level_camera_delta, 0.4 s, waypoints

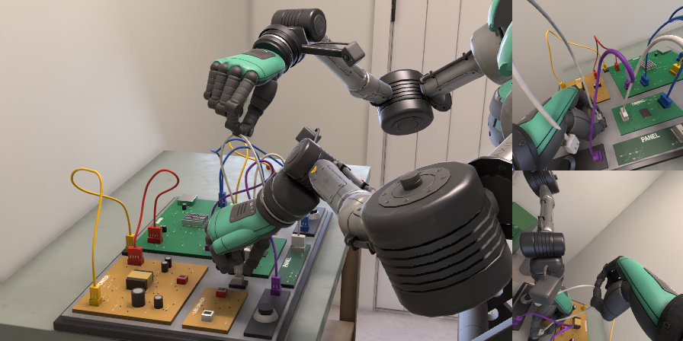R -30 274 937, -34 87 -36, -37 -47 -80, 0, tips 18 38 107, 20 51 108, 6 44 67, -10 41 59, -22 41 54. L -23 463 944, 2 94 34, 99 3 -14, 1, tips 16 -35 124, 17 -57 125, 7 -45 63, -10 -42 56, -22 -42 51. Base. Camera 514, 0 32 95, 100 0 0

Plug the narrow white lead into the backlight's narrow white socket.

R500500500t500504498i500496498m500500500r500501500l501500499 L501510498500500499499t503472488i505528486m500500501r500499501l501501500 B500500500
